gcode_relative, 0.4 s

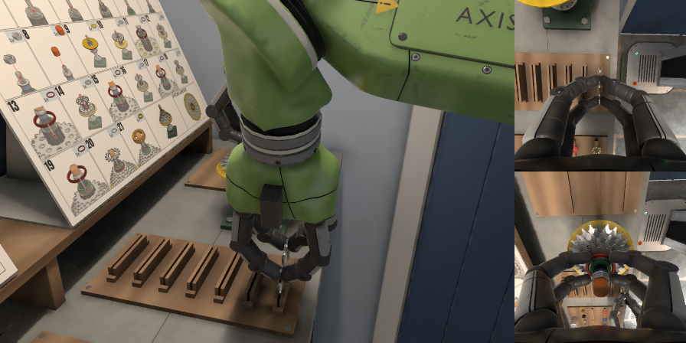R 516 -72 106, 0 0 -100, -100 1 0, 22, tips 19 -19 129, 18 19 130, -18 20 130, -18 -21 130. L 451 86 50, 0 -34 -94, -100 1 0, 0, tips 19 5 146, 18 -7 146, -18 -6 146, -18 5 146. Base. Camera 397 435 300, 22 -89 -41, -97 -24 2

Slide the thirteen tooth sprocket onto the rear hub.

T1 G91 G1 X0.1 Y0.0 Z-3.2 A0.0 B0.0 C0.0 S23.5
T1 M100 (thumb) 0.0 -3.0 1.2
T1 M100 (index) 0.0 4.2 0.4
T1 M100 (middle) 0.0 7.9 3.0
T1 M100 (ring) 0.0 -9.4 3.9
